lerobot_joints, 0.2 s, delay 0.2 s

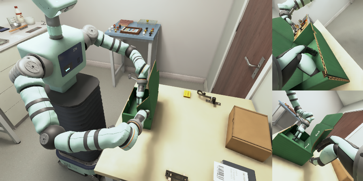R joints 51 40 -15 73 133 -91 -33, 571 -162 116, 4 49 -87, 18 85 49, 30, tips 13 18 104, 17 60 105, 4 61 105. L joints 57 41 -50 99 92 -71 5, 485 40 14, 1 -2 -100, -30 95 -3, 81, tips 13 6 103, 17 -89 104, 4 -88 106. Torso joints 239. Base. Camera 700 -617 677, -26 73 -63, 94 35 1
{"right_j1.pos": 51.0, "right_j2.pos": 39.8, "right_j3.pos": -15.5, "right_j4.pos": 72.9, "right_j5.pos": 132.9, "right_j6.pos": -90.7, "right_j7.pos": -33.0, "right_grip.pos": 37, "right_thumb_x.pos": 12.9, "right_thumb_y.pos": 18.0, "right_thumb_z.pos": 104.3, "right_index_x.pos": 16.8, "right_index_y.pos": 60.1, "right_index_z.pos": 105.1, "right_middle_x.pos": 3.8, "right_middle_y.pos": 60.8, "right_middle_z.pos": 105.4, "left_j1.pos": 56.6, "left_j2.pos": 40.5, "left_j3.pos": -50.2, "left_j4.pos": 99.2, "left_j5.pos": 91.7, "left_j6.pos": -70.8, "left_j7.pos": 4.8, "left_grip.pos": 100, "left_thumb_x.pos": 13.4, "left_thumb_y.pos": 6.4, "left_thumb_z.pos": 103.2, "left_index_x.pos": 17.4, "left_index_y.pos": -89.3, "left_index_z.pos": 104.1, "left_middle_x.pos": 4.2, "left_middle_y.pos": -88.2, "left_middle_z.pos": 105.5, "t1.pos": 239.2, "forward.pos": 0.0, "left.pos": 0.0, "turn_left.pos": 0.0}

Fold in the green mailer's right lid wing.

{"right_j1.pos": 45.8, "right_j2.pos": 37.9, "right_j3.pos": -16.0, "right_j4.pos": 88.0, "right_j5.pos": 117.6, "right_j6.pos": -77.3, "right_j7.pos": -28.7, "right_grip.pos": 37, "right_thumb_x.pos": 13.0, "right_thumb_y.pos": 18.1, "right_thumb_z.pos": 104.3, "right_index_x.pos": 18.9, "right_index_y.pos": 60.8, "right_index_z.pos": 105.9, "right_middle_x.pos": 3.6, "right_middle_y.pos": 61.1, "right_middle_z.pos": 105.4, "left_j1.pos": 56.6, "left_j2.pos": 39.9, "left_j3.pos": -51.0, "left_j4.pos": 97.7, "left_j5.pos": 91.8, "left_j6.pos": -71.3, "left_j7.pos": 4.4, "left_grip.pos": 99, "left_thumb_x.pos": 13.9, "left_thumb_y.pos": 5.4, "left_thumb_z.pos": 103.5, "left_index_x.pos": 17.3, "left_index_y.pos": -89.3, "left_index_z.pos": 104.2, "left_middle_x.pos": 3.4, "left_middle_y.pos": -88.7, "left_middle_z.pos": 106.5, "t1.pos": 238.6, "forward.pos": -0.1, "left.pos": -0.1, "turn_left.pos": 0.0}
